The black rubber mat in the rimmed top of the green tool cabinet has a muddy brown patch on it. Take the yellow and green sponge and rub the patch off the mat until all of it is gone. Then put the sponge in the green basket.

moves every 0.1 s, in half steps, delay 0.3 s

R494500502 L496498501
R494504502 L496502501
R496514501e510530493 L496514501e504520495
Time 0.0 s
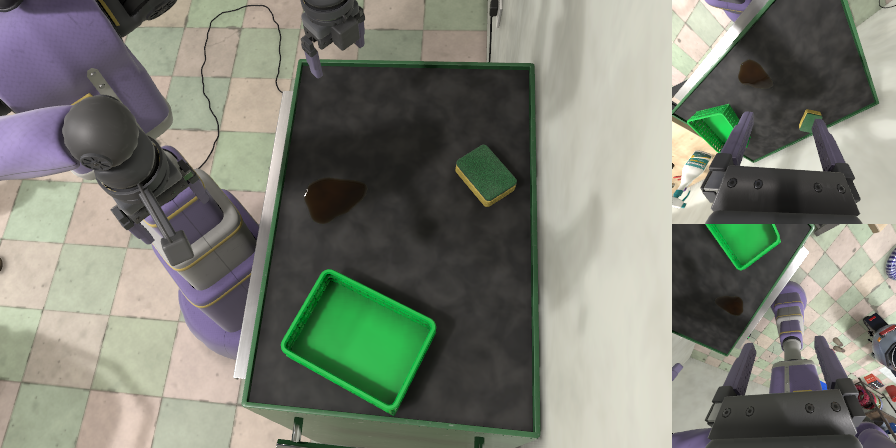C566 R435656322500600500422500438068e379620328 L481678394500600500578500562068e464646445

R496528501e512554489 L496528501e504542492
R496542501e511562491 L497540499e504550492
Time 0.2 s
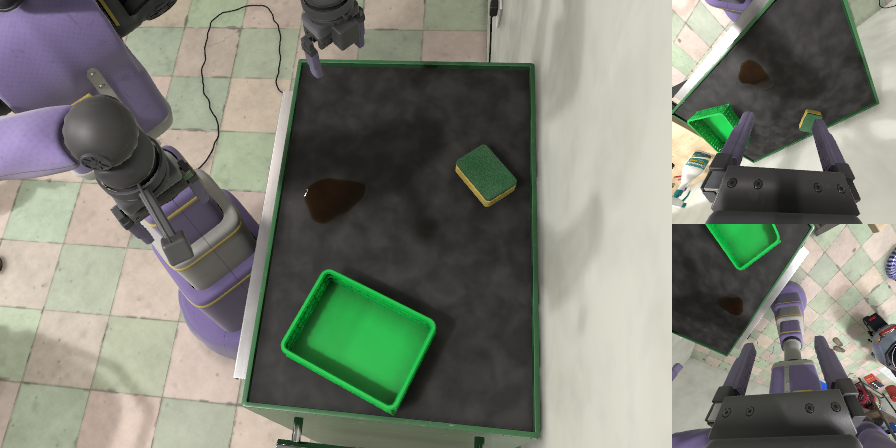C566 R435656322500600500422500438068e379620327 L481678393500600500578500562068e464646445

R496550501e508564487 L497548499e504552495
R496548501e507560488 L497546502e502550496
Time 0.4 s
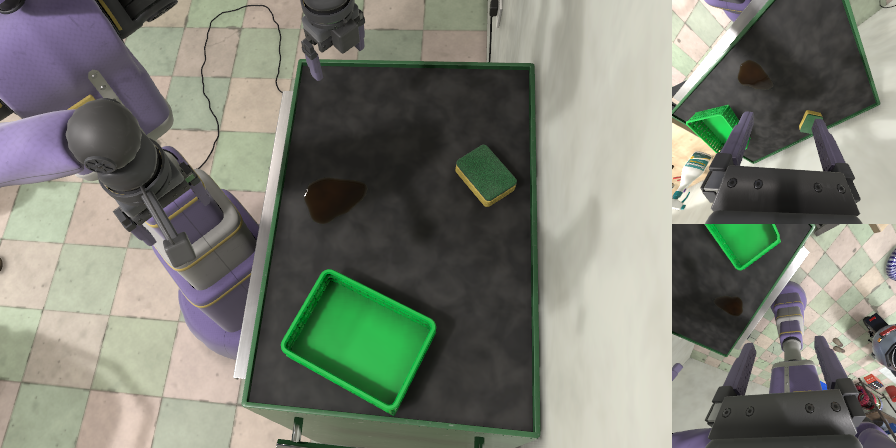C566 R435659322500600500422500438068e380625326 L481682394500600500578500562068e464651445

R494544502e507554493 L495544503e502546496
R494540502e509552496 L494540502e504544495
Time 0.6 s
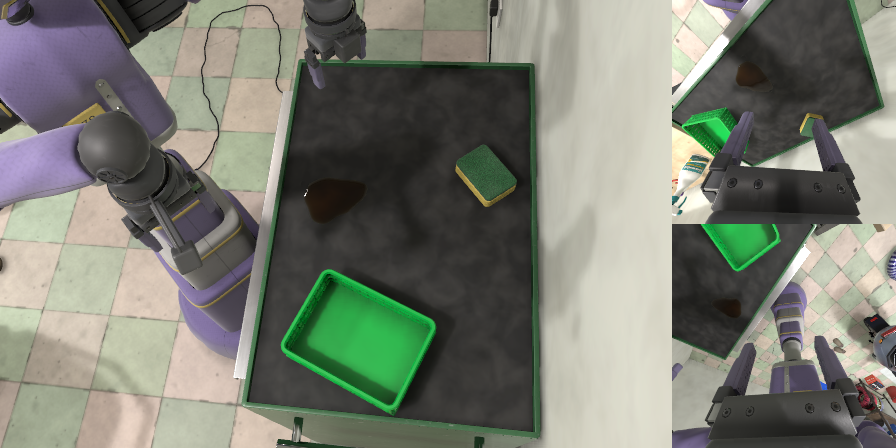C566 R435665322500600500422500438068e380632324 L481687393500600500578500562068e464657444

R494538502e509552496 L496538501e504544492
R494538502e509550499 L497536499e504542492
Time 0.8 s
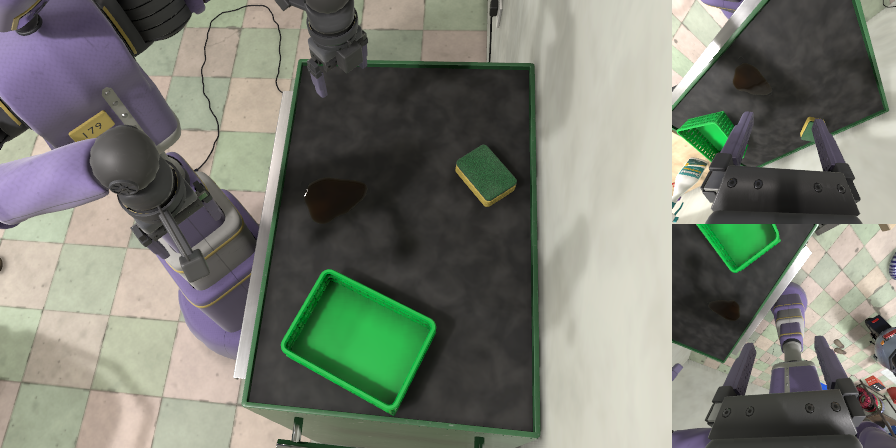C566 R435670322500600500422500438068e380638323 L481692394500600500578500562068e464662445

R496542501e509552496 L497540499e504544492
R496542501e509552496 L496540501e504546495
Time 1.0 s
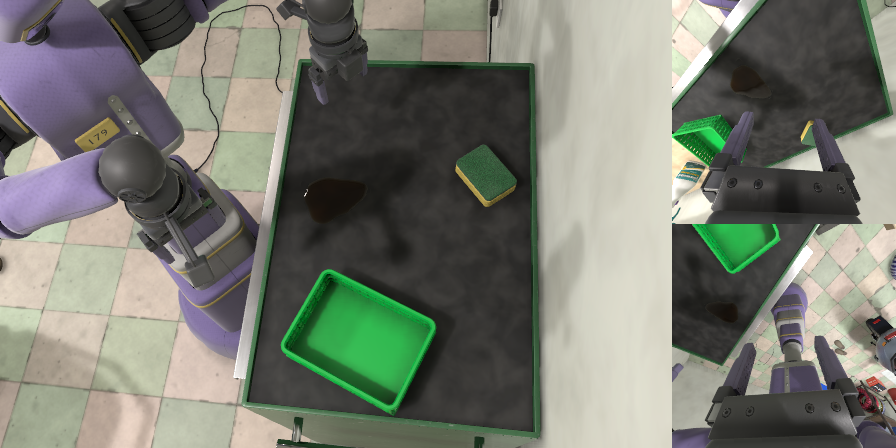C566 R435675322500600500422500438068e380643322 L481697394500600500578500562068e465668444

R494542502e509552496 L496540501e504546495
R494538502e511552498 L496536501e504546492
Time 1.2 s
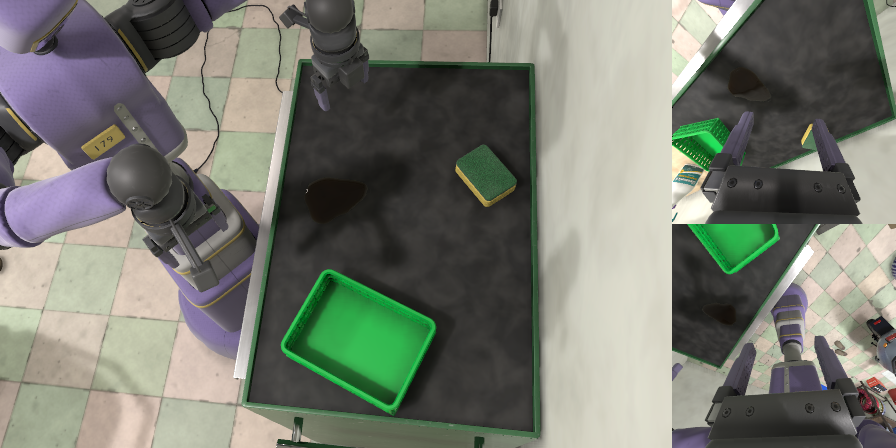C566 R435679322500600500422500438068e381649321 L481702393500600500578500562068e465672444

R497528502e513548501 L496528501e506546491
R497516502e511532502 L496516501e506532491
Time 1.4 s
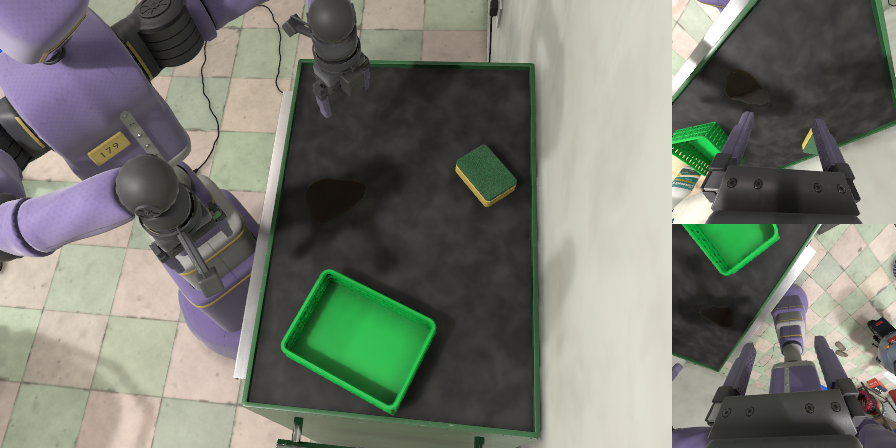C566 R435684322500600500422500438068e381655321 L481706393500600500578500562068e465678444

Re509514503 Le504514492
R494500502
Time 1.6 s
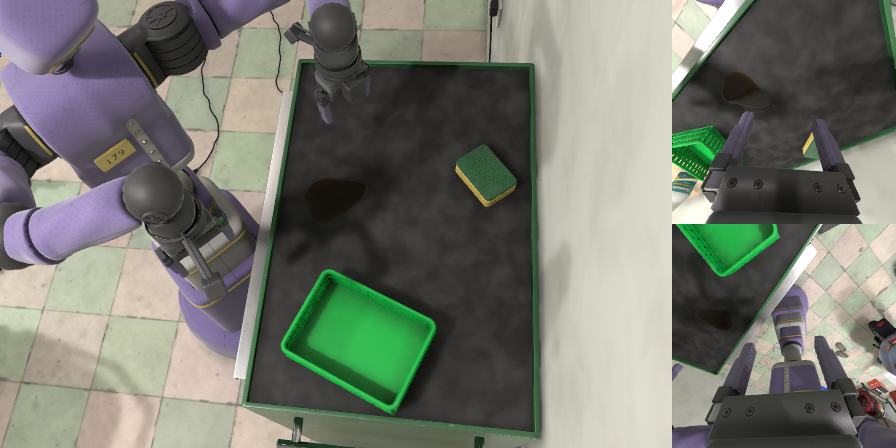C566 R435688322500600500422500438068e382660320 L481710393500600500578500562068e465683444

hold
hold
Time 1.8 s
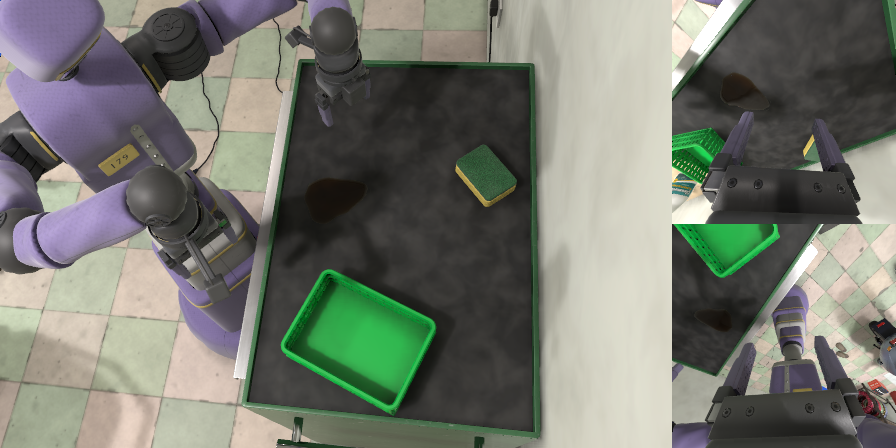C566 R435688322500600500422500438068e382661320 L481710393500600500578500562068e465684443

hold
L501502504501488502500
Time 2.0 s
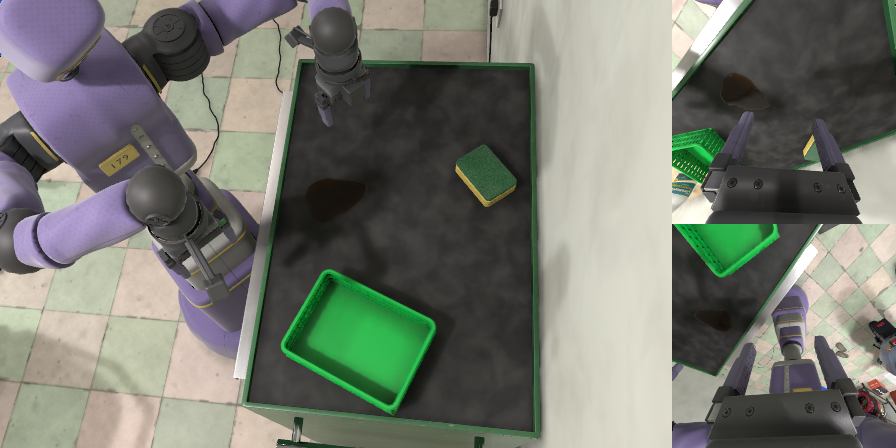C566 R435688322500600500422500438068e382661320 L481710394500600500578500562068e465684443

L507506510505474504500
L513514513507452507500
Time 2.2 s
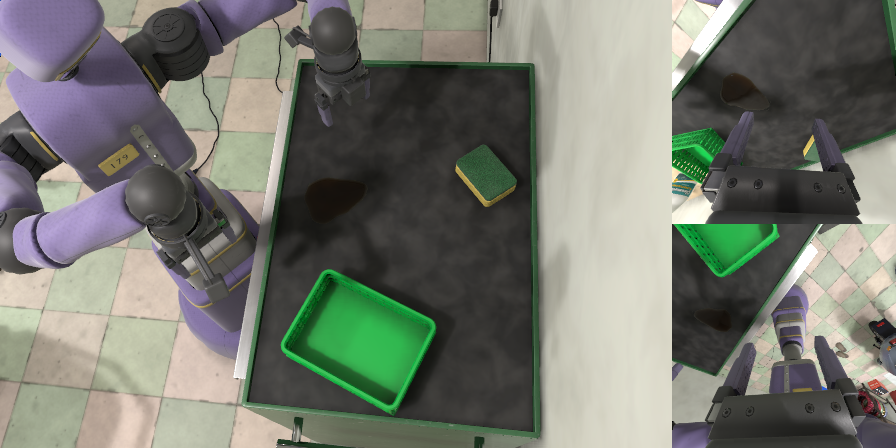C566 R435688322500600500422500438068e382661320 L481710394500600500578500562068e466684443

L516520513508430512500
L517522508508412516500
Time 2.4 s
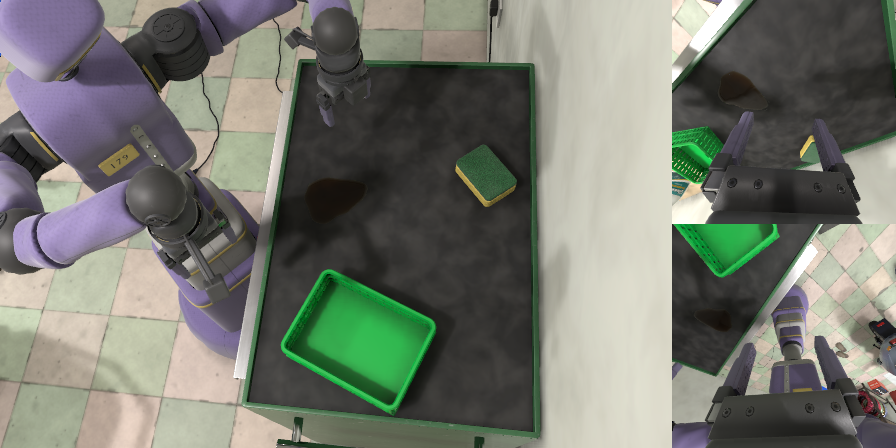C566 R435688322500600500422500438068e382661320 L482711395498600502572500570068e466685443

L516524499509400521500
L518526483503396522500
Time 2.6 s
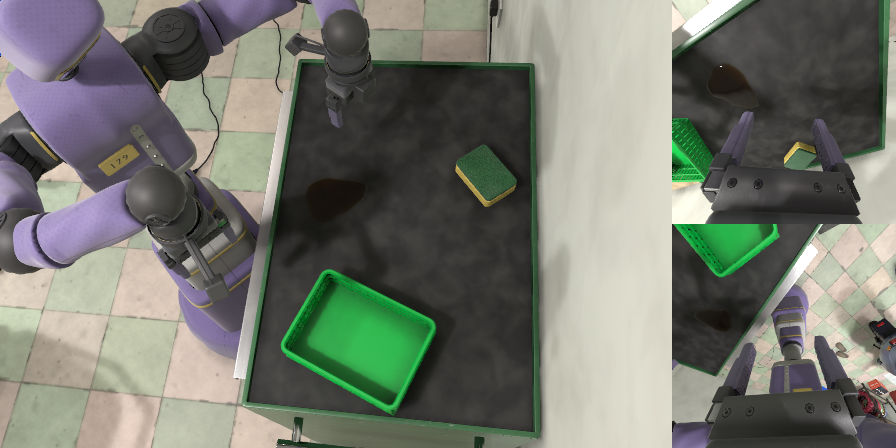C566 R435688322500600500422500438068e382661320 L484714396493600503551501586068e466685443

L522524468498396523500
L530522456493396522500
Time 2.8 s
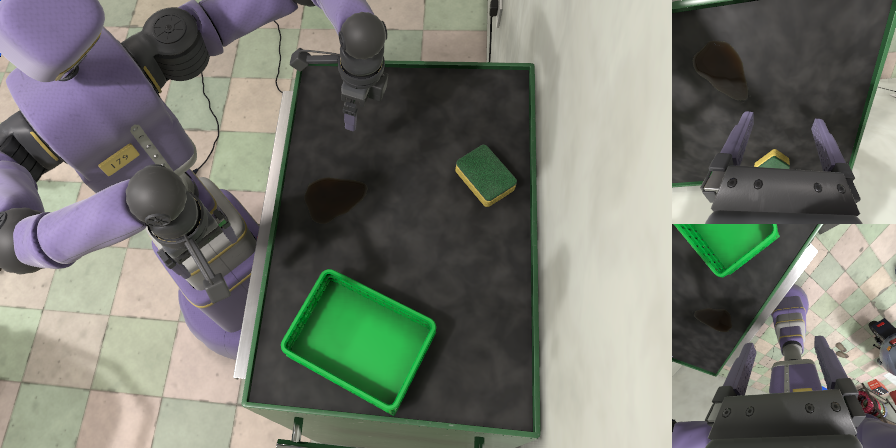C566 R435688322500600500422500438068e382661320 L486716396483599502515500599068e467686441

L543522445489394519500
L558520440486394514500
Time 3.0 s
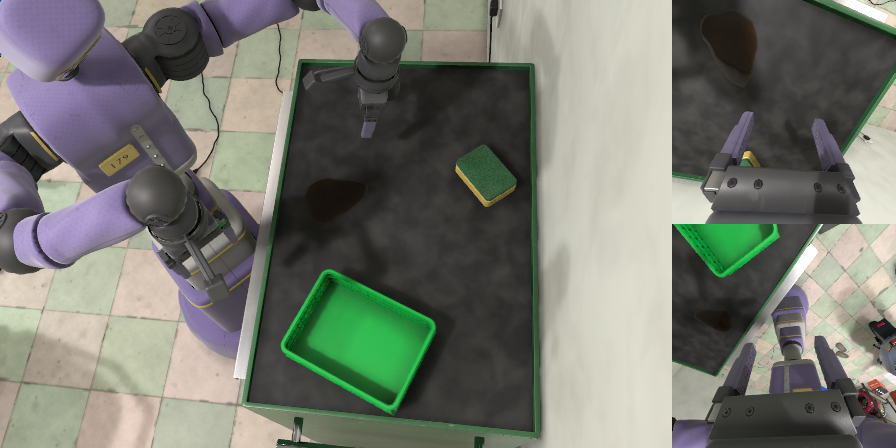C566 R435688322500600500422500438068e382661320 L489719392475597494475500597068e468687439

L574518438482396512500
L592516443478396507500e512508463
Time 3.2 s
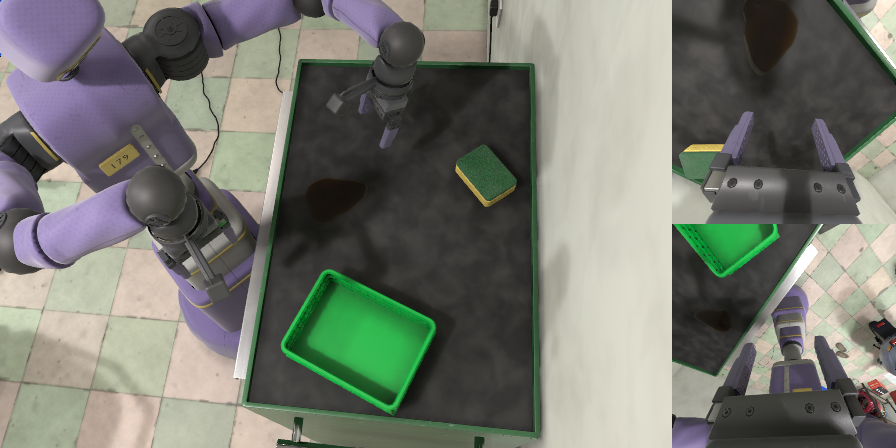C566 R435688322500600500422500438068e382661320 L494722387473594480439499579068e469688436

L606514453478396503500e511506462
L610512467477402498500e509510460
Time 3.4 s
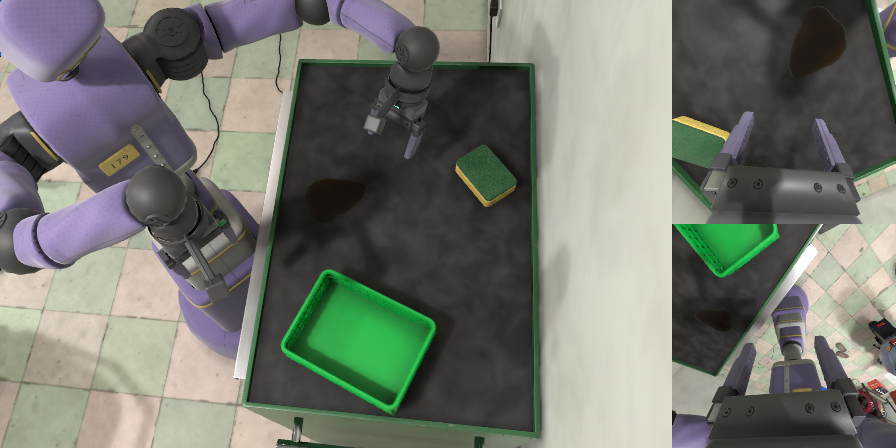C566 R435688322500600500422500438068e382661320 L503724380479591464413499549068e470690433

L607510484479412494500e510512457
L590506498484430494500e507508460
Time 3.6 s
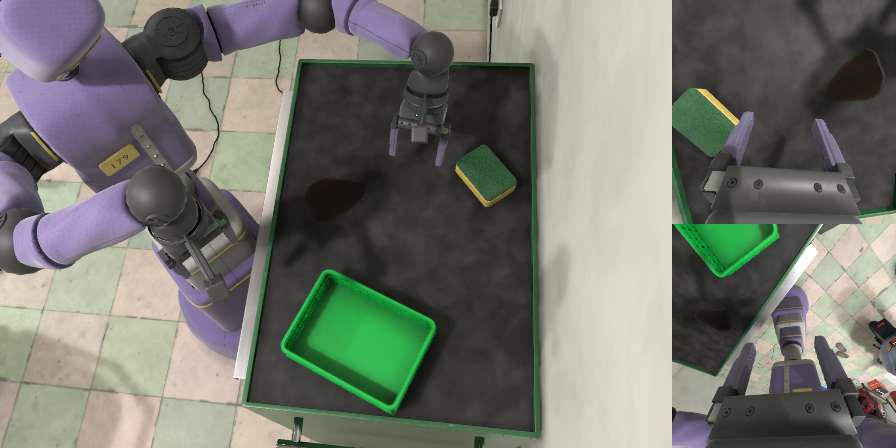C566 R435688322500600500422500438068e382661320 L515726374494587452401499511068e471690429

L570504504488446493500
L547500505493462493500
